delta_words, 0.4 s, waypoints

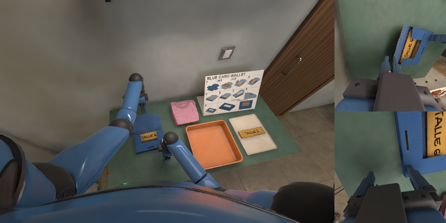R -22 851 243, -17 98 -1, -22 -3 98, 93. L -160 755 497, 7 96 -28, 23 -29 -93, 11. Base. Camera 889, 0 84 54, 100 0 0

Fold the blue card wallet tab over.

R right 1 down 7 near 3 tipnear 2 L down 5 tipaway 2 B500500500
